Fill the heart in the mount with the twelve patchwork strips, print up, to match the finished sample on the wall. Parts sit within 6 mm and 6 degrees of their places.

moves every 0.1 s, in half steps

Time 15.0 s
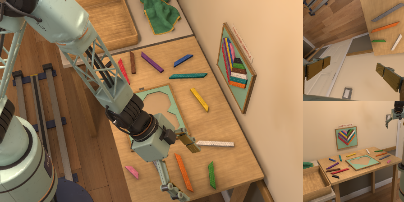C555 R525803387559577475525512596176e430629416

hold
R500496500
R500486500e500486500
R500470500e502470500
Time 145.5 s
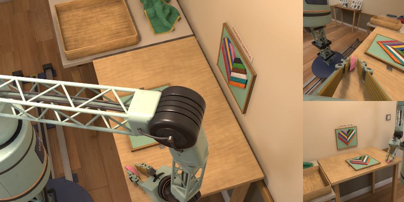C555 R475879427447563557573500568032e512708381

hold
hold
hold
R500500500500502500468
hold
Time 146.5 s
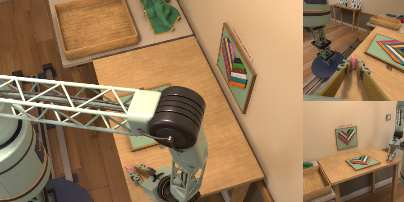C555 R475879427447563557573500568019e512708381

R500484500
R503472507500504500500
R507462519498508500500
R518458543498518500500
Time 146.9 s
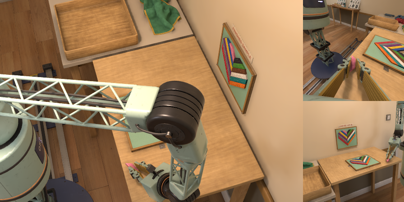C555 R476874429449564558575500566019e510702382

R527460573498532498500
R535470588498540498500
R538480593499544496500
R539488591499546496500
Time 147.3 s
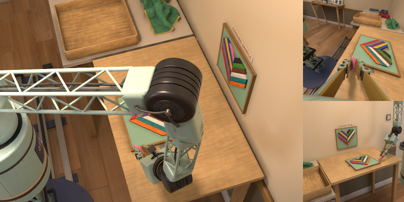C555 R483867447466567566589502545019e510692392

R537492587499544496500
R536494584501544496500
R536496584499542496500
R536500584499542496500
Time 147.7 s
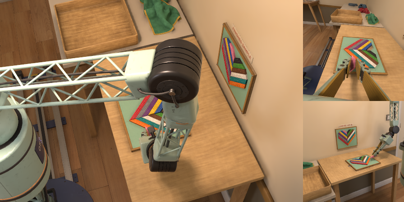C555 R491865466487569571599502516019e511689404

R536504584496542497500
R536506584496542497500
R535508586496542497500
R535510586496542497500
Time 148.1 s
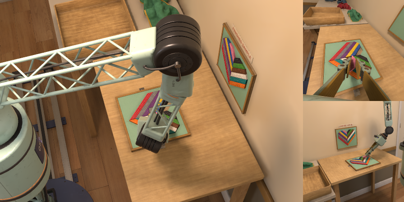C555 R498866484508572569599502486019e513689426

R536512584496540497500
R532512580494540497500
R529510571494536497500
R521508558496528497500
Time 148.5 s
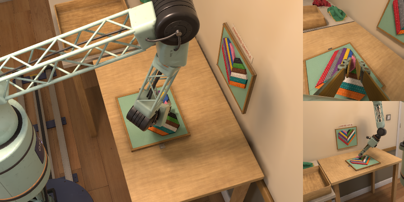C555 R506869501526575561592501460019e511691454

R513504534498518498500
R507502517498510498500
R503502507
hold
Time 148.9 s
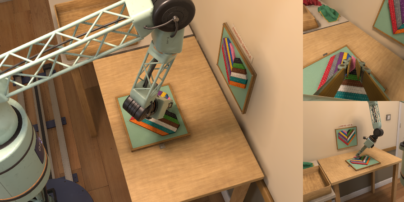C555 R507869506532575558588500452019e509691464

hold
hold
hold
hold
hold
